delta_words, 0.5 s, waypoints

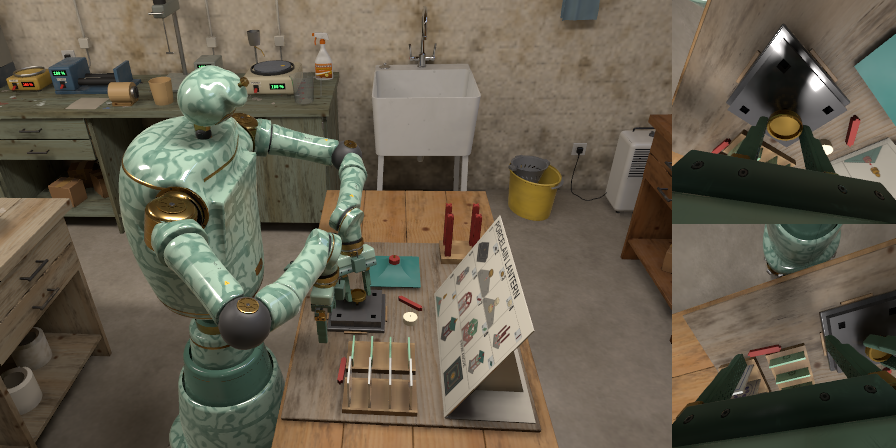R -58 895 998, 0 100 0, 15 0 99, 110. L 19 934 1143, 11 97 -24, 91 0 42, 45. Base. Camera 1839, -2 53 85, 100 4 0

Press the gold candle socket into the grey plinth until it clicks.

L left 2 down 9 close 10
